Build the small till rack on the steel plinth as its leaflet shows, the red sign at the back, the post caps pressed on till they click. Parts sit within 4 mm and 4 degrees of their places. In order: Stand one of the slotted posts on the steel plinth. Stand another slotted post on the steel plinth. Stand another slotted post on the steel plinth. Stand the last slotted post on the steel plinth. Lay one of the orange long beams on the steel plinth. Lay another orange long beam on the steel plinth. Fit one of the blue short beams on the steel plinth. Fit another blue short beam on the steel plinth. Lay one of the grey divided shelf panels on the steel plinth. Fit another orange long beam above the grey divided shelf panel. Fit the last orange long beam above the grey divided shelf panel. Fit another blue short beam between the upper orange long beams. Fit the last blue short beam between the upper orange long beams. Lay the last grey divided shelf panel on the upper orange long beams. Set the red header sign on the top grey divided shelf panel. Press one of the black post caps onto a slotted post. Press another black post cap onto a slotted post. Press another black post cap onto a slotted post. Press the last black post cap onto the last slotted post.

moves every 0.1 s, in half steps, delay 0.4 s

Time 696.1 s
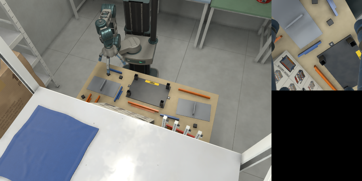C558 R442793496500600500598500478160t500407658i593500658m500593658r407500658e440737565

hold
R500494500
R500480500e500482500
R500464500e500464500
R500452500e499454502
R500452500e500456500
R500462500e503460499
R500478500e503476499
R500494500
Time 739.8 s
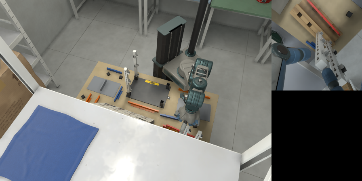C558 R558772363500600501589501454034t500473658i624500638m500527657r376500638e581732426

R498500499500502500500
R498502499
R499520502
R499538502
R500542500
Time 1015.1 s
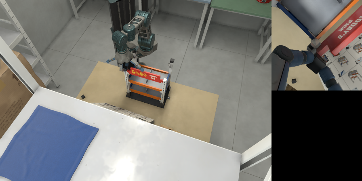C558 R469777468504600499465500406020t500480657i622500639m500519656r371500633e500728530

hold
Ri504500497
hold
hold
Rt500501497i503500497m500491494
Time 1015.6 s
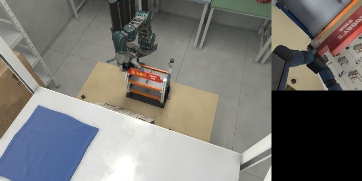C558 R469778468504600498465500406020t500480657i622500639m500519656r371500633e500729530

Rt500492498i501500499m500506500
hold
Rt500493497m500505499
Rt500491501m500506499
Rt500494503m500508501
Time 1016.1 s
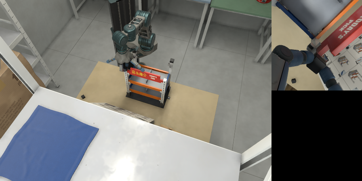C558 R469778468504600498465500406021t500479656i626500636m500519656r371500633e500728530

Rm500508502
Rt500500502
hold
hold
hold
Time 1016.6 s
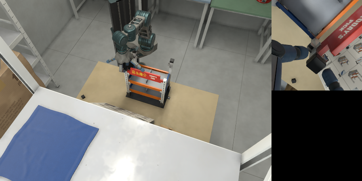C558 R469778468504600498465499406042t500467656i626500636m500528656r371500633e500728530

R500488500t500503500i455500522m500497500r547500524
R500474500
R500460500r542500519
R497458501i472500508r523500505
R485464509502502501500i482500502r515500501
R466474523502506504500i486500500r513500500
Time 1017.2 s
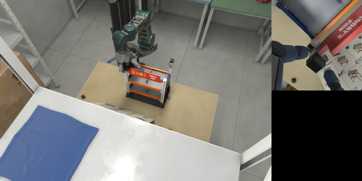C558 R469776468504600498465499406043t500469657i613500645m500531657r388500647e500728530

R438490540502510504500i487500500r512500500
R413504555501512503500i487500500r513500500
R400514561502514501500i487500500r513500500
R397524559502516501500i487500500r513500500
R398544543502520501500i488500500r512500500
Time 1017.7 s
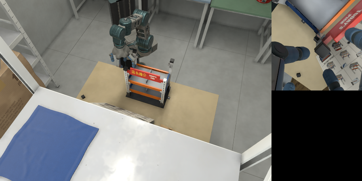C558 R464768471502600499462500408040t500470657i573500657m500529657r427500657e497727531

R400560528502524501500i488500500r512500500
R405574509502526501500i488500500r512500500
R410584496501524503500i488500500r512500500
R412588485501520503500i488500500r512500500e435508474
R413588479499518502500i488500500r512500500e429512470
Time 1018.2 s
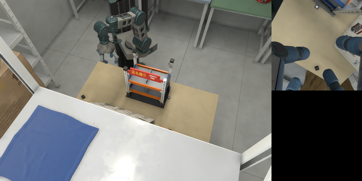C558 R438775485501600499448500415040t500470657i555500657m500529657r444500657e490727533

R415588473499516502500i488500500r512500500
R421590472498514503500i496500500r505500500
R426594470498514503500t500506498i494500497m500491497r507500497
R428598467498514503500t500500501i496500500m500500501r504500500
R431598467497514505500t500503499i493500498m500495498r507500498
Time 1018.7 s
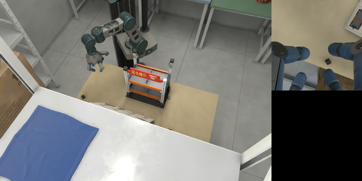C558 R413797483501600501432501427040t500470657i538500657m500529657r461500657e474729526

R435598467497514505500t500507497i486500496m500489496r514500496
R435598467498516506500t500500499i501500500m500501500r499500500
R437600465498516506500t500496501i502500502m500506502r498500502
R439602465497518508500
R443596467496518509500
